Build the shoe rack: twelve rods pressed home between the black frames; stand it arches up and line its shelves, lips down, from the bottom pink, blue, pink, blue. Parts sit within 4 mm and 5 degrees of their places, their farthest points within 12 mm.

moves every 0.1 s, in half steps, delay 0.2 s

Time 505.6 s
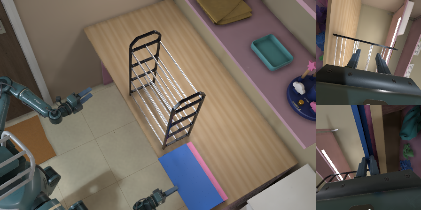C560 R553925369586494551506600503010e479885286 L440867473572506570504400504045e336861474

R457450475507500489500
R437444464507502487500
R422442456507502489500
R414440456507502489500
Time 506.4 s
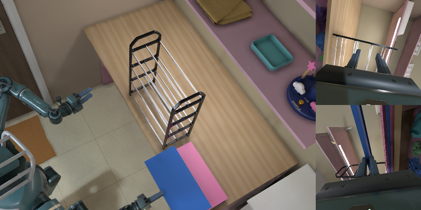C560 R528906356586481548517598509010e464884263 L440867473572506570504400504045e336861474

R433430555504500491500
R444434577504500491500
R451438587504500491500
R455440590504498493500e568484598
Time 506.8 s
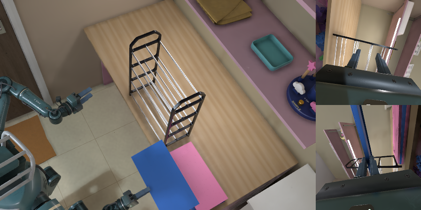C560 R513892363584474547523597513010e468883268 L440867473572506570504400504045e336861474

R455440590504498493500e558476605
R455440590504498493500e551474610
R455442590504498493500e543474616 Le499496498
R455440590504500491500
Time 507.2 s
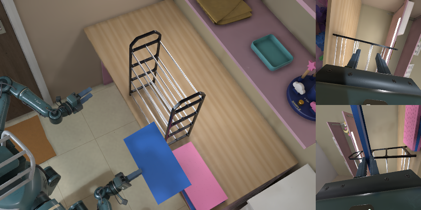C560 R503879382583468546528595515010e481879289 L440867473572506570504400504045e336861474

R455440588504500491500
R455442588504498493500
R455440588504498493500e499468609
R455440588504498493500e489466609
